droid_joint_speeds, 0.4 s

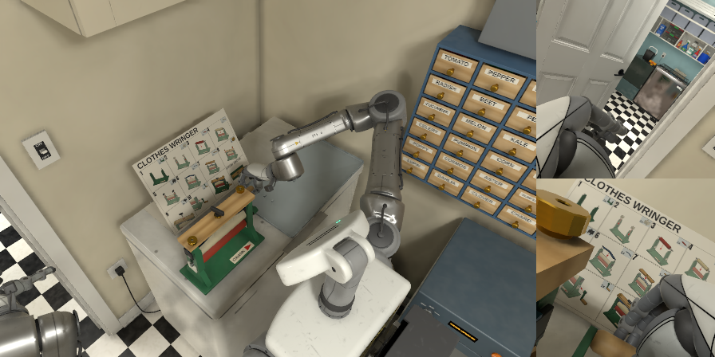R joints 104 82 -110 122 -131 37 -95, 586 -247 124, 17 16 -97, 98 8 19, 17, tips 16 33 134, 25 67 135, 7 66 135, -11 46 60. L joints 31 52 22 129 51 -93 98, 606 421 376, 62 -65 -44, -69 -72 7, 104, tips 9 10 133, 25 -112 135, 6 -113 135, -11 -113 131. Torso joints 678. Base. Camera -74 335 1124, 47 -49 -73, -71 -70 1

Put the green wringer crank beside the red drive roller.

[0.01, -0.04, 0.01, 0.02, -0.03, 0.04, 0.06, 0.97, -0.002, 0.000, 0.000, 0.000, 0.000, 0.000, 0.000, 0.000, 0.000, 0.000, 0.000, 0.000, 0.00, 0.00, 0.00, 0.00, 0.00, 0.00, 0.00, 0.00, 0.000, 0.000, 0.000, 0.000, 0.000, 0.000, 0.000, 0.000, 0.000, 0.000, 0.000, 0.000, 0.000, 0.000, 0.000, 0.000]
